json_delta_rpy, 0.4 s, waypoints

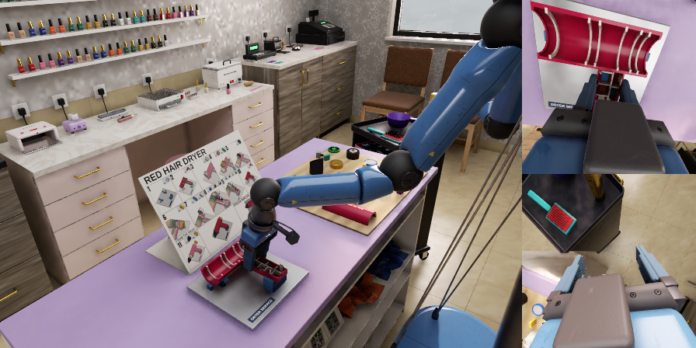R 320 -600 201, 27 -42 -86, -85 -53 0, 94. L 491 568 63, 21 0 -98, 1 -100 0, 43. Base. Camera -44 1162 730, 57 -68 -46, -78 -63 -4

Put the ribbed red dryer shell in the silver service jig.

{"right": {"position": {"x": -0.2, "y": -0.2, "z": 0.0}}, "left": {"position": {"x": -0.4, "y": 0.2, "z": -1.5}, "grip": 0.35}}
